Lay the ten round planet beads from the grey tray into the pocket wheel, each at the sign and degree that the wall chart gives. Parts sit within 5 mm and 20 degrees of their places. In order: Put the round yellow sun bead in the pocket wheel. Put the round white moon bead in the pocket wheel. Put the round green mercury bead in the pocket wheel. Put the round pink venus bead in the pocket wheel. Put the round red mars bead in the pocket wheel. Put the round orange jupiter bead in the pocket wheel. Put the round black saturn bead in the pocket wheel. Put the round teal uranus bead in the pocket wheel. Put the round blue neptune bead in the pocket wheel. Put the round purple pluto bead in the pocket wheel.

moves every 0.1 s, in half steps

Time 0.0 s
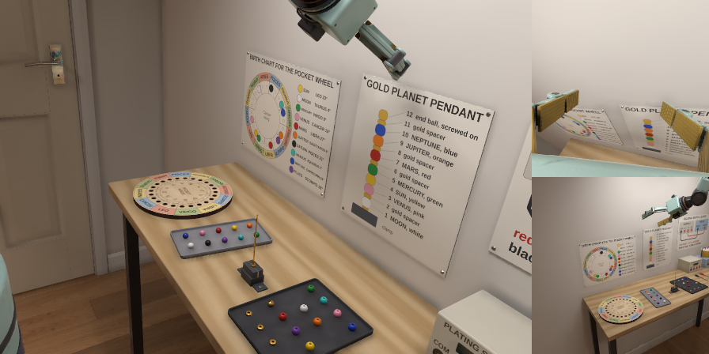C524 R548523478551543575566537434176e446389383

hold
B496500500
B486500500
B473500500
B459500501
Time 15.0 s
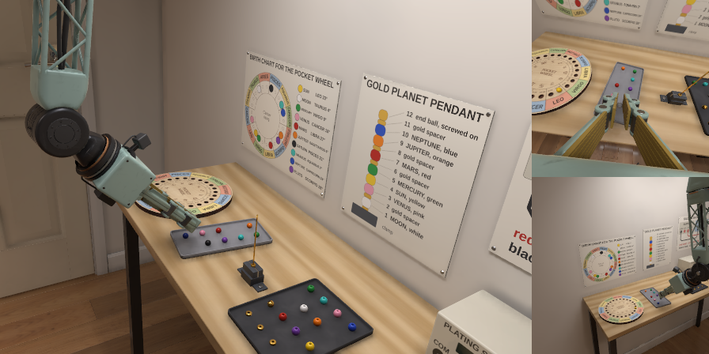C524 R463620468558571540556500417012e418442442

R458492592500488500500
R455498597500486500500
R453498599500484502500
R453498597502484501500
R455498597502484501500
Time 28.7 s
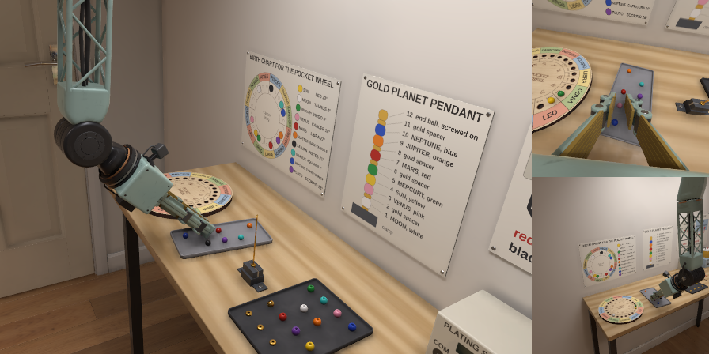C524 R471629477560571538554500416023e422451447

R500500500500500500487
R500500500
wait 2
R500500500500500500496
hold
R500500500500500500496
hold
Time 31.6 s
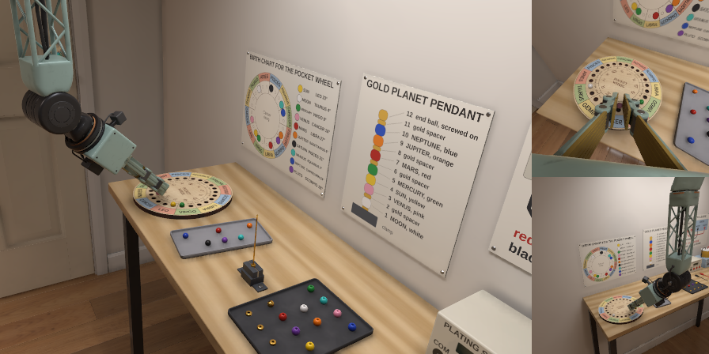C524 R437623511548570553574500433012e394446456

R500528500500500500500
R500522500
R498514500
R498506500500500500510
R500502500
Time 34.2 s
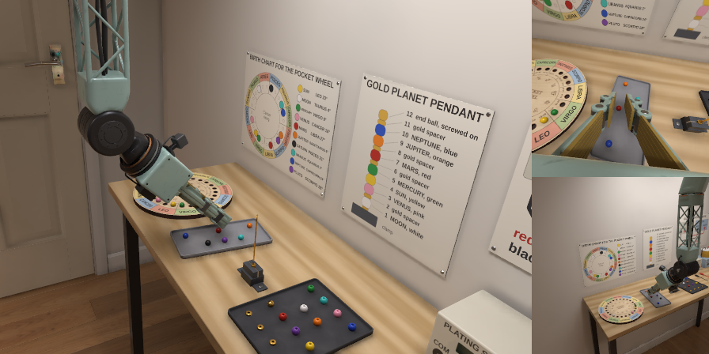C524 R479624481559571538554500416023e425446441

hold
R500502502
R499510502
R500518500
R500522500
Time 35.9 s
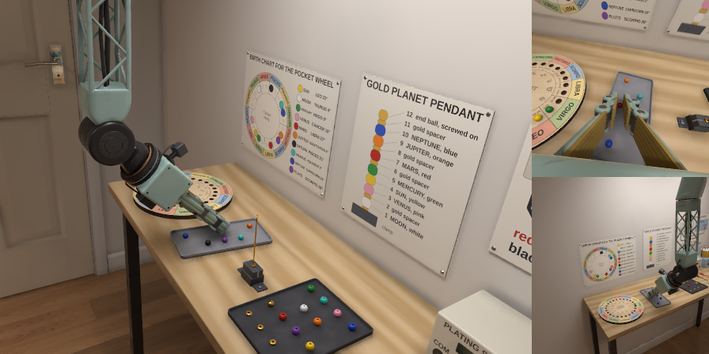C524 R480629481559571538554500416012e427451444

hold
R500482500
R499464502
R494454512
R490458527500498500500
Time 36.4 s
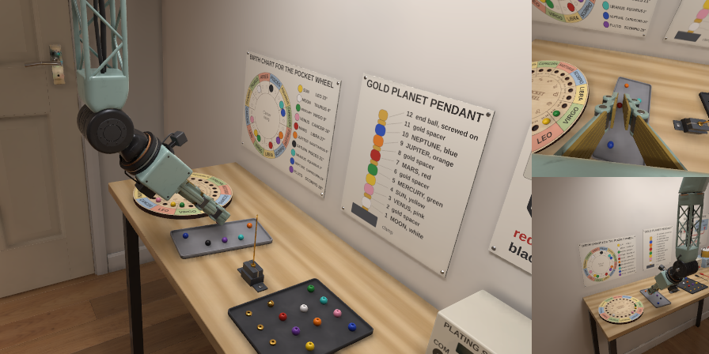C524 R479622483559571539555500416012e424446441

R484468553500494500500
R474478576500490500500
R470494591500488500500
R467504596502486500500
R468514592502486500500
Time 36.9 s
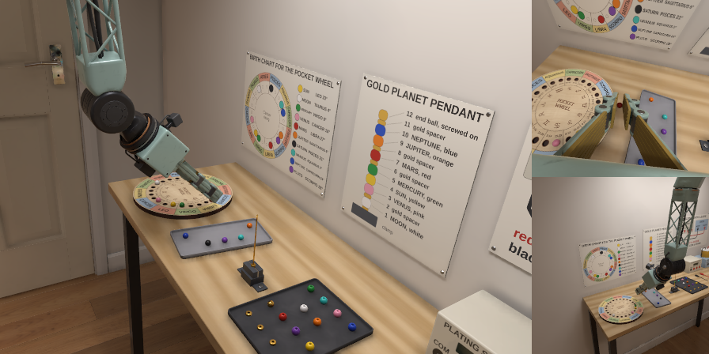C524 R472620503556571543561499421012e415443445

R470516585502486501500
R478514565502490501500
R487512540502492501500
R494508518
hold
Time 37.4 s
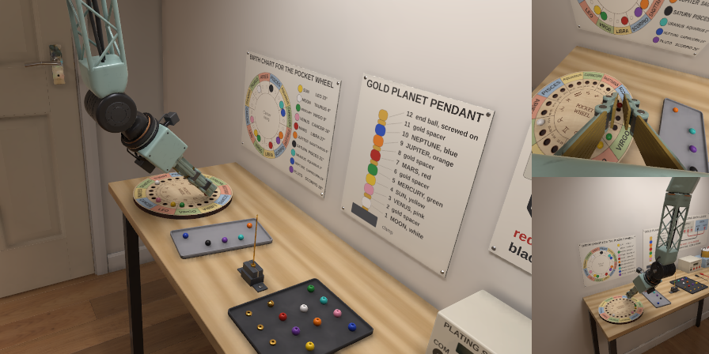C524 R468623515553571547566500425012e411448450

hold
R502500500
R502502500
R500510500
R500520500
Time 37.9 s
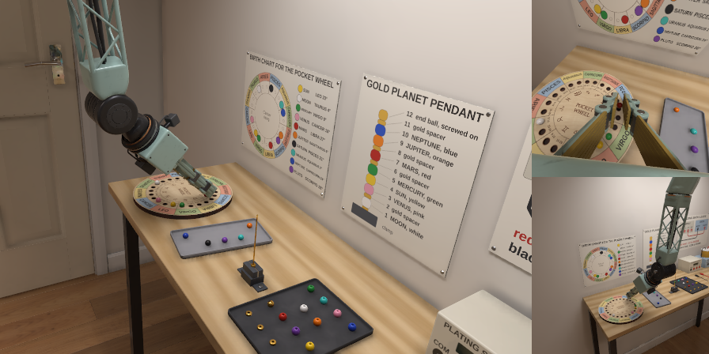C524 R468624515553571547566500425012e412449451

R500526500
R500524500
R500514500
R500506500500500500510
hold
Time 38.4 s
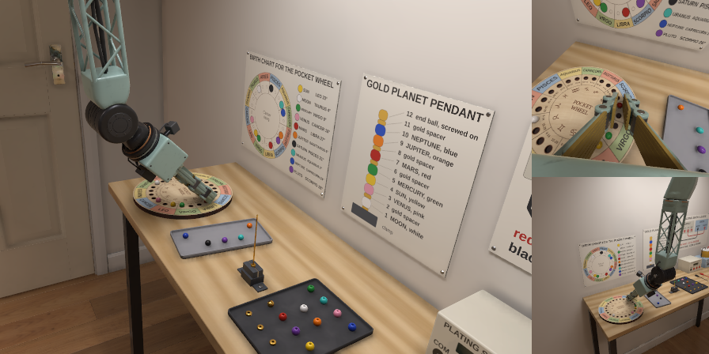C524 R468628515553571547566500425012e413453453

hold
hold
hold
hold
R500484500
R501470498
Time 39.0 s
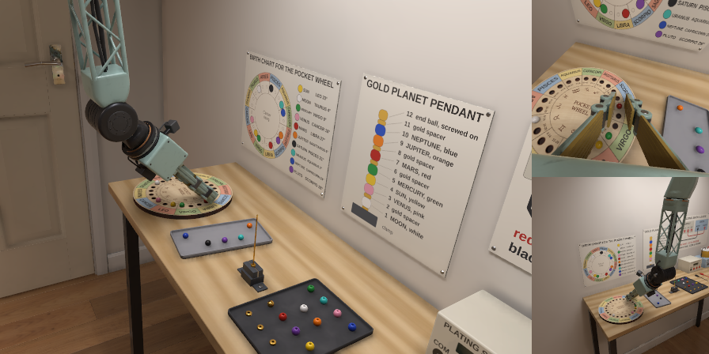C524 R468626515553570547566500425023e413452453

R510458489500502500500
R524462480500504500500
R546472461501506498500
R567482443501510498500
R578498430501512498500
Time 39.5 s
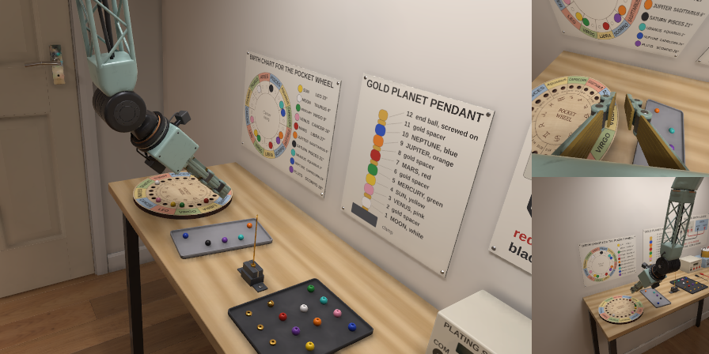C524 R479619506556570545562500422023e417445445

R582510428501512498500
R582520428501512498500
R575526435501512498500
R556524450500510498500
R534518470499508496500
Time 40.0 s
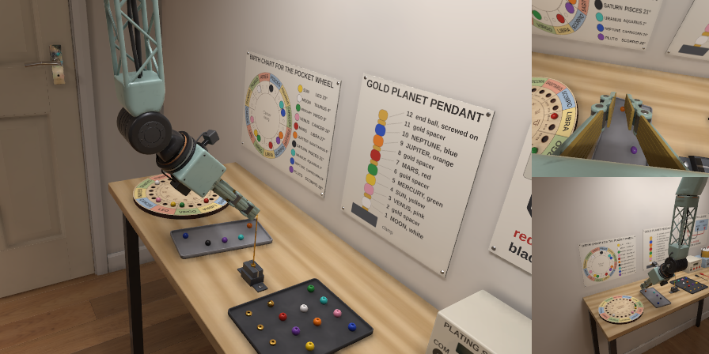C524 R496624491560569541556501417023e433449439

R515508486
hold
hold
hold
hold
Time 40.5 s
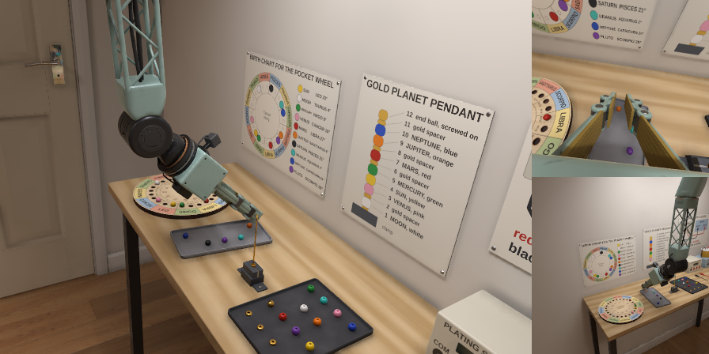C524 R498625489562568539554500416023e434450439

R500500500
R500506500
R500516500
R500522500
R500522500
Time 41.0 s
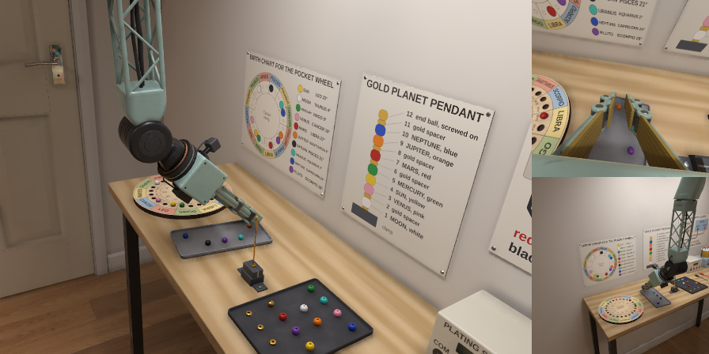C524 R498628489562568539554499416023e434453440

R500516500
R500510500
hold
hold
R500500500500500500487
hold
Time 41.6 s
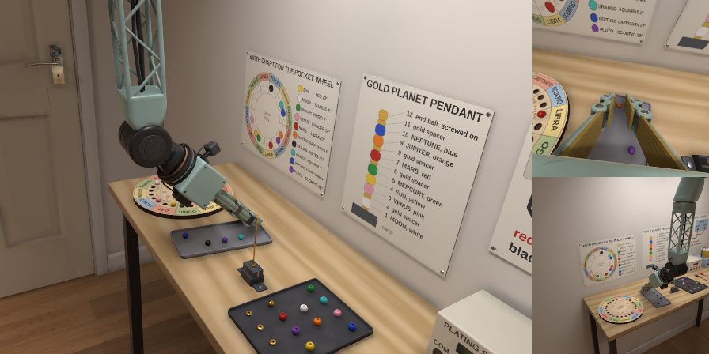C524 R498629489562568539554499416022e435455441

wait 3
R500500500500500500496
R500500500500500500504
hold
hold
R500482500
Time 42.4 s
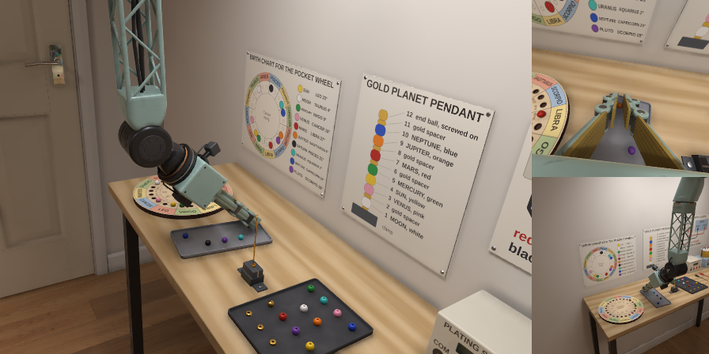C524 R498629489562568539554499416012e435455441

R499464502
R492454510
R486456526500496502500
R471466550500492500500
R457478572500490500500
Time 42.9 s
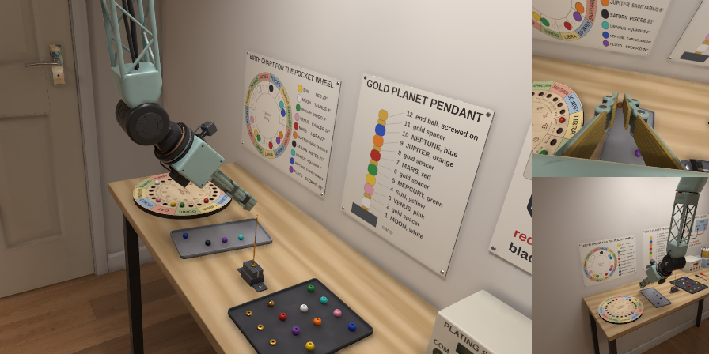C524 R495620494560568541556500417012e429447439

R449490588500488500500
R445498591500486500500
R444504593502486500500
R444510593502486501500
R447512590502486501500
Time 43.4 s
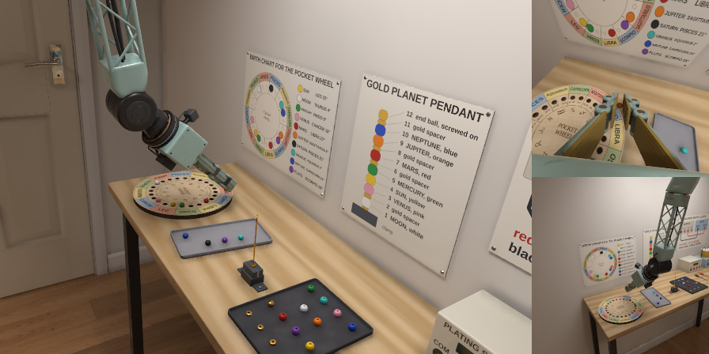C524 R481620517556568546564499423012e417449448

R451514581502486501500
R463516562502488501500
R476514538
R491506516502494501500
R497502505
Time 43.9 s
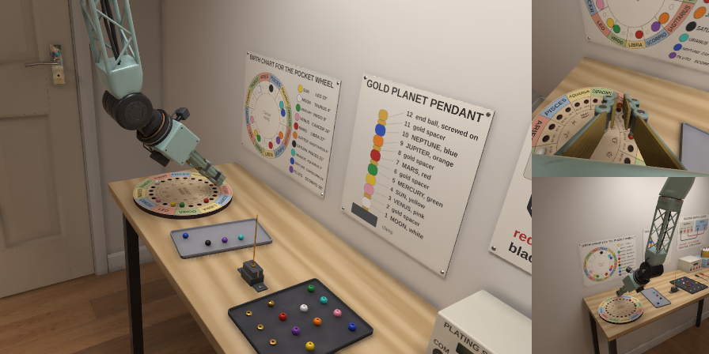C524 R473623531553568551570500428012e412453454

hold
hold
R502512500
R500522500
R500528500
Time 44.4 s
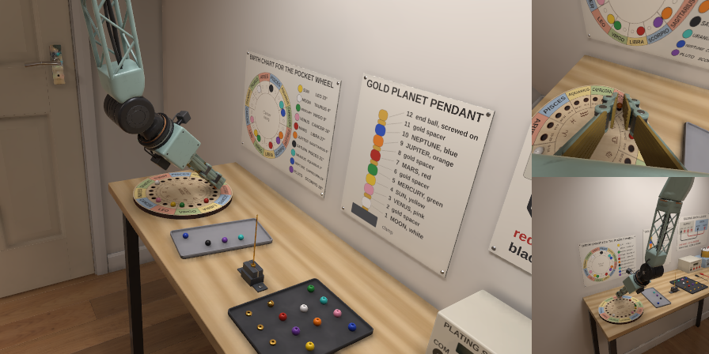C524 R473626531552568552570500429012e413455454

R500522498
R500514500
R500506500500500500510
R500502500
hold
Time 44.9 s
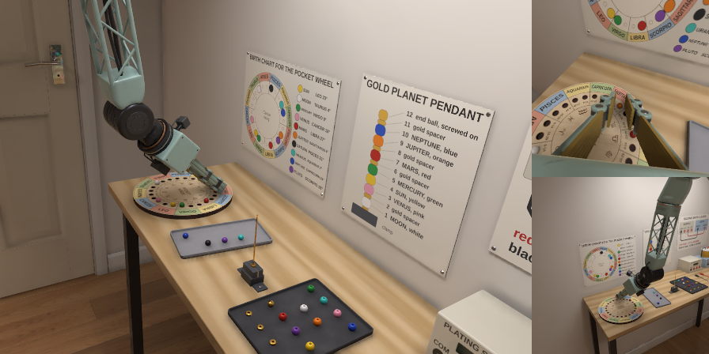C524 R473628531552568552570500429023e414457456

hold
hold
hold
R500486500
R500470498
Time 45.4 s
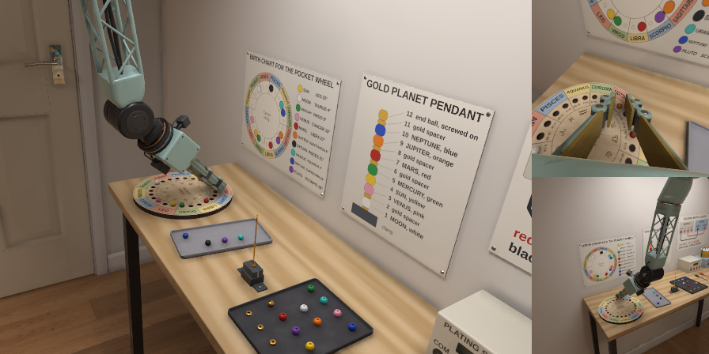C524 R473627531552568552570500429023e414457456

R501458485500502500500
R502460467500504500500
R504470437498508500500
R504480413498510500500
R505492396498512500500
